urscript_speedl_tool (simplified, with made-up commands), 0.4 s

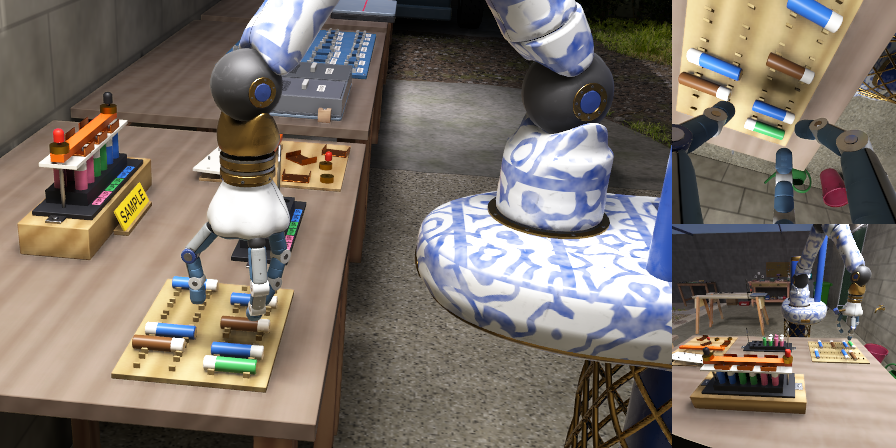R -75 474 888, 3 100 1, 98 -2 -20, 53, tips 0 -61 147, 18 10 147, -18 11 147. Base. Camera 557, 2 39 92, 100 -5 0

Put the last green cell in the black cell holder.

speedl(in_tool([-0.077, 0.015, 0.056, 0.05, 0.00, -0.27]), a=5)
rq_move(159)
set_thumb([0.000, 0.000, 0.000])
set_index([0.000, 0.000, 0.000])
set_middle([0.000, 0.000, 0.000])
set_base([0.000, 0.000, 0.000])
